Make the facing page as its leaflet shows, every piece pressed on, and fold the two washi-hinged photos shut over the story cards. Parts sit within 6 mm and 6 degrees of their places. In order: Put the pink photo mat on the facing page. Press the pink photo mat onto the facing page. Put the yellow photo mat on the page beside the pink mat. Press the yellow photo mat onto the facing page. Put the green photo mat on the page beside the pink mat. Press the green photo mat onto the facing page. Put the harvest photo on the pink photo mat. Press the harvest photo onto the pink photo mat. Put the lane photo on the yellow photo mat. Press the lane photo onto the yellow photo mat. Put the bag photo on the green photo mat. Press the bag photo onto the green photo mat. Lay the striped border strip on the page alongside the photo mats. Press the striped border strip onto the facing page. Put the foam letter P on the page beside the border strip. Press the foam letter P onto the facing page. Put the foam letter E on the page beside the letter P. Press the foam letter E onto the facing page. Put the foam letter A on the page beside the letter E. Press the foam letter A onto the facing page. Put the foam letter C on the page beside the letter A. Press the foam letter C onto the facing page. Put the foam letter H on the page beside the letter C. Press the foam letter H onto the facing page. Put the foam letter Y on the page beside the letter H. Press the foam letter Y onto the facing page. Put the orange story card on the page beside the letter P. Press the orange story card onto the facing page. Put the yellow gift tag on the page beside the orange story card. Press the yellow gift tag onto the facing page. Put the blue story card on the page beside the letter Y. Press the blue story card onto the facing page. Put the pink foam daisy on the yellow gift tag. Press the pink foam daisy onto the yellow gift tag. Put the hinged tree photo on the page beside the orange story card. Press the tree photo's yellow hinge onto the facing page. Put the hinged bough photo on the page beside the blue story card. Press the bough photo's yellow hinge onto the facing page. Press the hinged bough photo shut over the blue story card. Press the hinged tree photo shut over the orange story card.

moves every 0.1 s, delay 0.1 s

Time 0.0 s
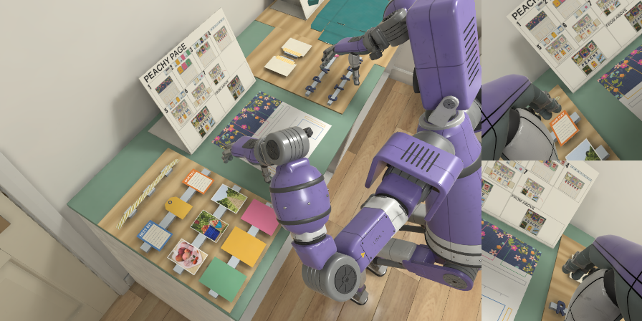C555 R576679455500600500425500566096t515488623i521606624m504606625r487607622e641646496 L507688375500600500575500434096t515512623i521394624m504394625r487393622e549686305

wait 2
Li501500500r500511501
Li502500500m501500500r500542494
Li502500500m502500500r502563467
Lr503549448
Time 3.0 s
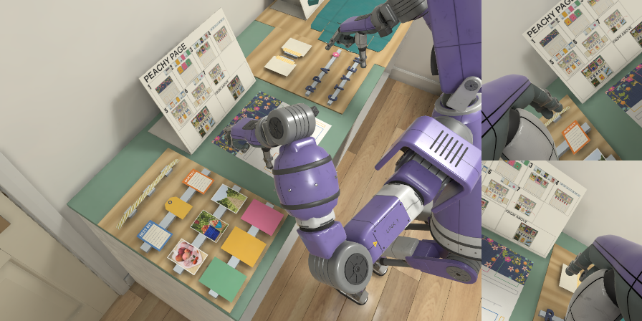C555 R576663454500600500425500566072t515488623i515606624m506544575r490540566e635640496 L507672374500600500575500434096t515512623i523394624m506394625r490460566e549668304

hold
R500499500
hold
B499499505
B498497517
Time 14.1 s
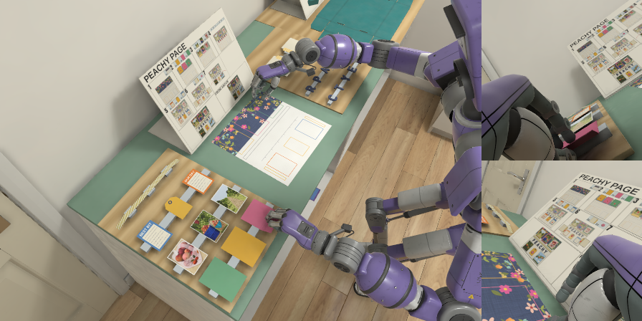C555 R517721472464589473410459484010t515529624i515563626m506544575r490540566e627701504 L524729355440571537560571463003t515463624i524445626m506444626r490459566e632727294

L500488500t500495500m500505500
L499481501t500498499m500501499
L497476503t500495498i499503498m500502498r500500499
L495471509r500500497
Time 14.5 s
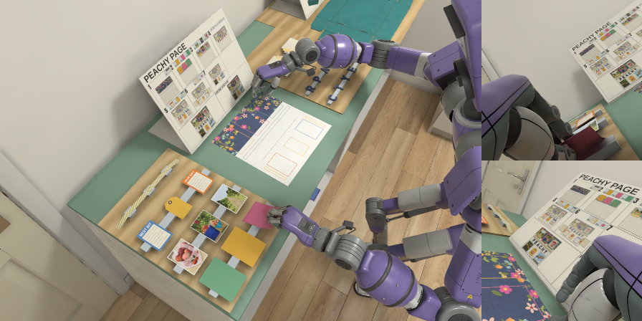C555 R517721472464589473410459484010t515529624i515563626m506544575r490540566e627701504 L524723356440571537560571463000t515461625i524448626m506447626r490459566e630727294

L494471517t500494499i499504499m500504499
L492474531500501500500r500500497
L491479542e467514538
R500500501 L490484549r500500498
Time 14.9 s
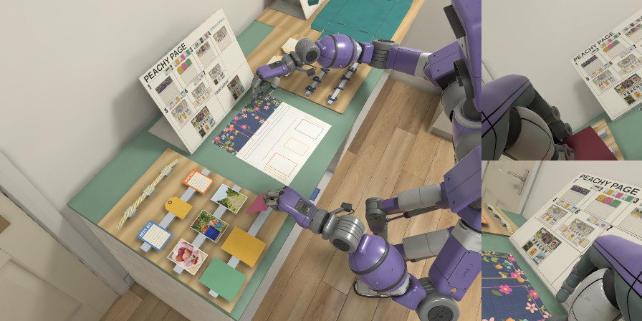C555 R517721472464589473410459484010t515529624i515563626m506544575r490540566e627701504 L521711365440571537560571462000t515461625i524449626m507448626r490459562e621729300

L490489552500501501500
L491493552
L492496552500501500500
L492498553
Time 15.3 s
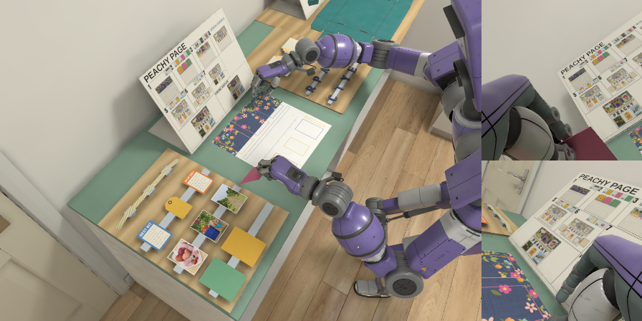C555 R517721472464589473410459484010t515529624i515563626m506544575r490540566e627701504 L517707384440571538559571462000t515461625i524449626m507448626r490459561e608734319

R500500500 L492500553500501500500
L492501552e483494533
L493502552500501500500e478488521
L493503551e477485516
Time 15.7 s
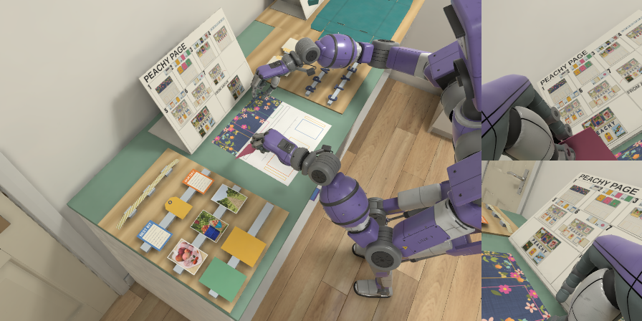C555 R517721472464589473410459484010t515529624i515563626m506544575r490540566e627701504 L513707409441571538559570461000t515461625i524449626m507448626r490459561e600734337

L494504553e477483518
L495505552500501501500e479483521
L496507551e487488530
L497509551501501500500
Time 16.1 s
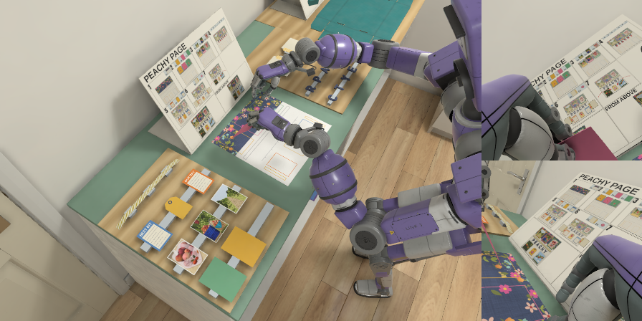C555 R517721472464589473410459484010t515529624i515563626m506544575r490540566e627701504 L511709432441571539558571460000t515461625i524449626m507448626r490459561e591727346

L499511551501502499500e498491538
L502511541e496490526
L503510527e496492514
L503507513e498497506
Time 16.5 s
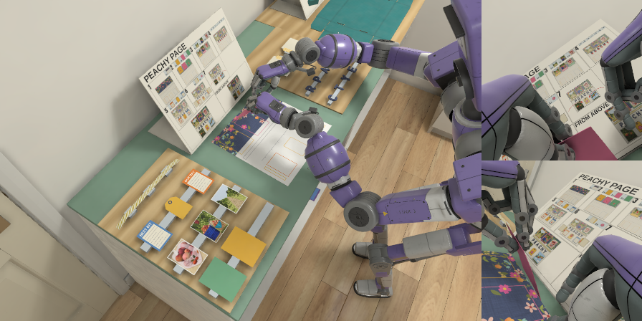C555 R517721472464589473410459484010t515529624i515563626m506544575r490540566e627701504 L511713451442571540558570459000t515461625i524449626m507448626r490459561e588723360

L501502504
hold
hold
L502505500502499499500t501494498i499502499m499502499
R499500500 L504510500505497497500e507506500
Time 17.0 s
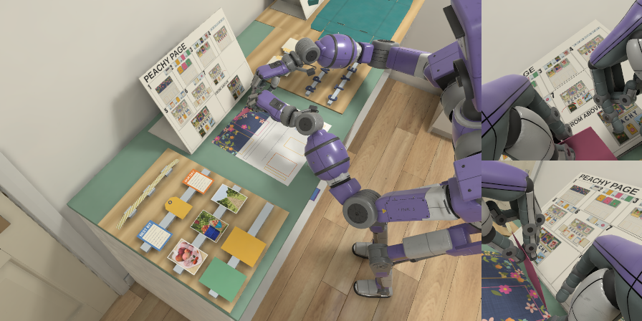C555 R517721472464589473410459484010t515529624i515563626m506544575r490540566e627701504 L511714453442571540558570459000t515461625i524449626m507448626r490459561e588722362

R493501499 L507514498e506507494
R485503497 L509516495e506508490
R478506492 L509516493
R475507487500500499500 L508515494
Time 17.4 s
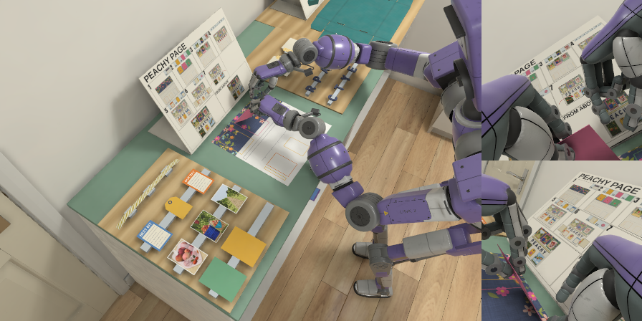C555 R514722471464589473410459484010t515529624i515563626m506544575r490540566e624702502 L514719452443571542561571464000t515460625i524448626m506448626r490459561e591725360

R475510483 L507514495
R477511482500500500500 L505514496
R482511485 L503512497
R488511489 L502512498
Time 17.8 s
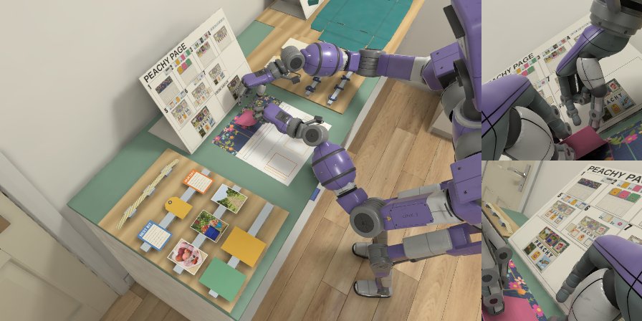C555 R503725465465590472410460484010t515529624i515563626m506544575r490540566e614704495 L517725450443571542561571464000t515460625i524448626m506448626r490459561e595729357

R494511493 L502510499
R498510497 L502508499
R500509500
R500508501
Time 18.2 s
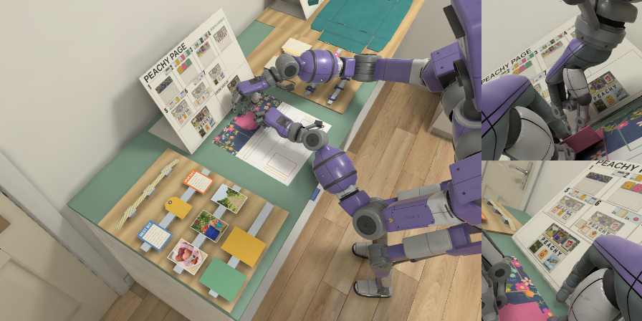C555 R500730461465589472410460484010t515529624i515563626m506544575r490540566e611706491 L518730450443571542561571464000t515460625i524448626m506448626r490459561e597730357

hold
Lt501496499m500502499
Lt500499500i500501500m500501500
Lt500501500i500499500m500499500
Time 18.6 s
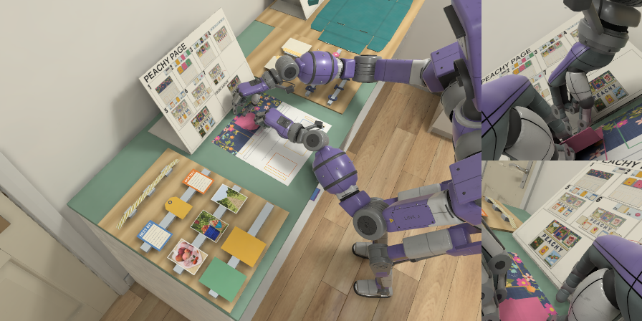C555 R500731462465589472410459484009t515530624i515563626m506544575r490540566e611706491 L518730450443571542561571464000t515460625i524448626m506447626r490459561e597730357

Lt500501500i500498500
Lt500502500i500497500m500498500
Lt500503500i500497500m500497500
Rt500498501 Lt500506500i500493500m500494500r500500501
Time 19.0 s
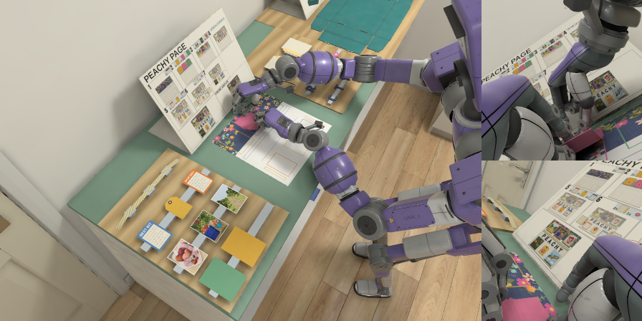C555 R500731462465589472410459484008t515530624i515563626m506544575r490540566e611706491 L518730450443571542561571464000t515462625i524447626m506446626r490459561e597730357

Lt500508500i500492500m500493500r500500503
Lt500507499i500494500r500500504
R500502500500499500500 L500500500t500506499
Rt499497500 Lr500500502
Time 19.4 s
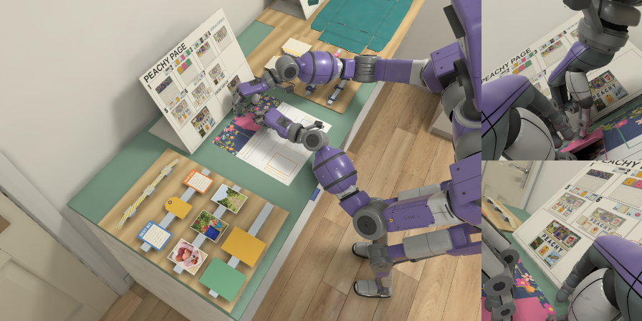C555 R500731462465589472410459484008t516530625i515563626m506544575r490540566e611706491 L518730450443571542561571464015t515469625i524439626m506439626r490459563e597730357

L501499499t500498500
Rt498497500 L503498498t500496501
L506498496r500500501
Rt498497501 L509498494t500499500m500499499
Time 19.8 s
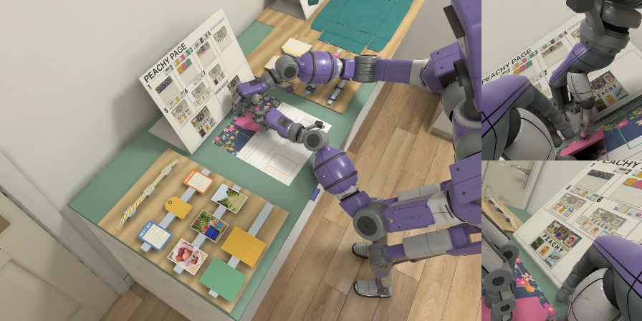C555 R500731462465589472410459483009t516530624i515563626m506544575r490540566e611706491 L518729449443571542561571464016t515470624i524438626m506438626r490459565e597731356

R500502500 L512495492i500499500
L514493491
L509494494
Rt498496501
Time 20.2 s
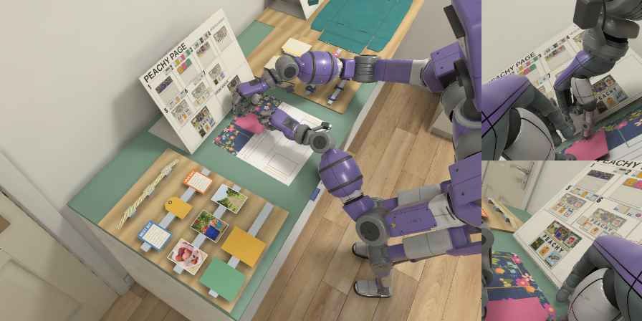C555 R500731461465589472410459483009t515530624i515563626m506544575r490540566e611706491 L523727446443571542561571464016t515469624i524438626m506438625r490459566e599733353

hold
Rt498496500
hold
hold
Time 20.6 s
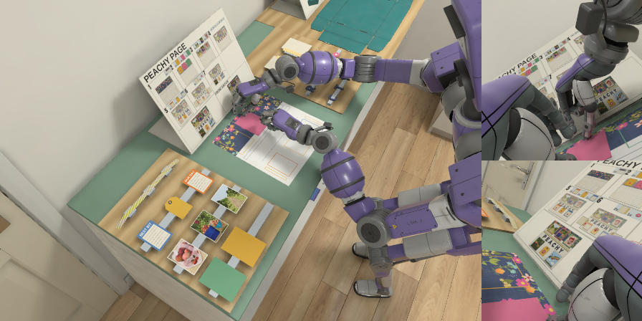C555 R500731461465589472410459483009t515530624i515563626m506544575r490540566e611706491 L524727445443571542561571464016t515469624i524437626m506437625r490459566e599733352

L500500500
R499499499t498496501 L500496494t500502500i500498499m500498500
R497494496 L499489484e493497484
R501492491 L497484471i500499500e491495472
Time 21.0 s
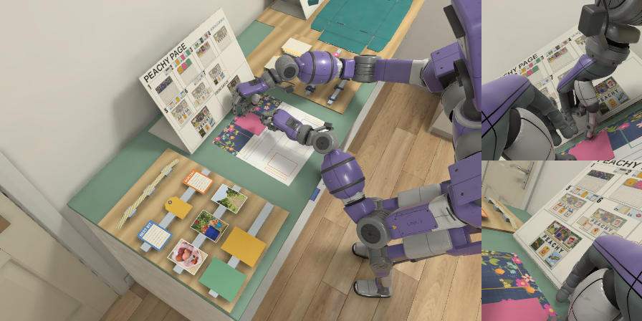C555 R500731461465589472410459483010t515529624i515563626m506544575r490540566e611706491 L524726445443571542561571464017t515469624i524437625m506437625r490459566e599733352

R510495487t500501500 L496485458e493495462
R513502490t501503500 L496487448499499500500e496495453
R508508495 L497491447e500494451
R502509499 L496493447499500501500e503491450
